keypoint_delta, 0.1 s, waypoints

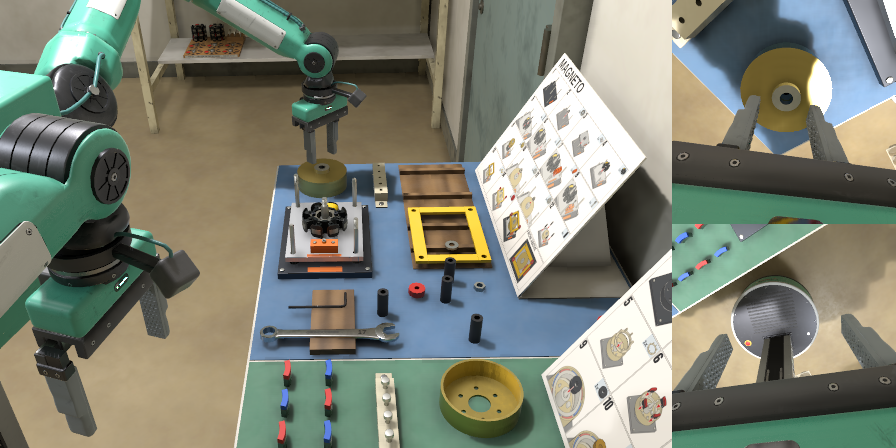R -202 446 426, 0 100 0, -32 0 -95, 110. L -45 667 1236, 0 100 0, -72 0 -70, 47. Base. Camera 731, -1 57 82, 100 2 0

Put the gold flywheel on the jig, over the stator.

R500500500500500500500500500 L500508499500500499500501499 B500499500
